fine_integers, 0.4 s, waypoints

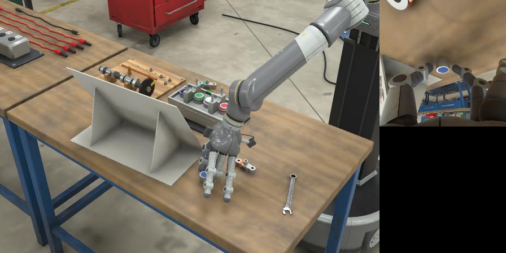R 881 99 829, 40 -14 -90, 46 89 7, 45, tips 0 -35 176, 30 125 157, 0 33 178, -30 123 159. Base. Camera 1604 943 1803, -50 -64 -58, -78 62 -1
88134,9870,82946,6620,26195,-472,4475,0,-3522,17580,3034,12486,15673,0,3283,17790,-3034,12260,15893,0,0,0

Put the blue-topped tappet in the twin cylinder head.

88144,9854,82948,6620,26193,-471,2984,0,-2714,17575,3034,12543,15680,0,2609,17789,-3034,12540,15622,-1,0,0
